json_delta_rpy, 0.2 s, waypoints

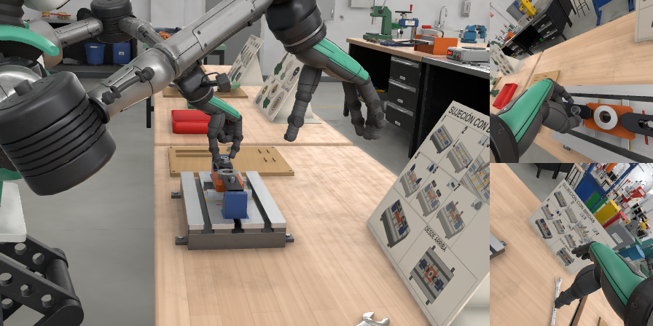R 467 -401 258, 0 1 -100, 100 0 0, 96, tips 15 -12 123, 21 106 124, 4 106 125, -13 107 122, -28 104 102. L 488 41 107, 1 -3 -100, -93 -37 0, 16, tips 15 -25 124, 15 -69 125, 6 -43 74, -10 -40 66, -22 -39 60. Base. Camera 32 -1099 437, 39 88 -27, 92 -39 4

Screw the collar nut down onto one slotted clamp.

{"right": {"position": {"x": -0.2, "y": 0.7, "z": 0.8}, "rotation": {"roll": -0.4, "pitch": -0.2, "yaw": -0.2}}, "left": {"position": {"x": 0.5, "y": 0.3, "z": -0.7}, "rotation": {"roll": 0.3, "pitch": 0.4, "yaw": 27.3}, "grip": 0.16, "thumb": {"thumb_x": 0.1, "thumb_y": 0.0, "thumb_z": 0.0}, "index": {"index_x": 0.8, "index_y": 0.8, "index_z": 0.0}, "middle": {"middle_x": -0.1, "middle_y": 0.4, "middle_z": -1.0}, "ring": {"ring_x": 0.0, "ring_y": 0.0, "ring_z": -0.1}, "little": {"little_x": 0.5, "little_y": -0.2, "little_z": -0.5}}, "base": {"forward": 0.1, "left": 0.0, "turn_left": 0.0}}
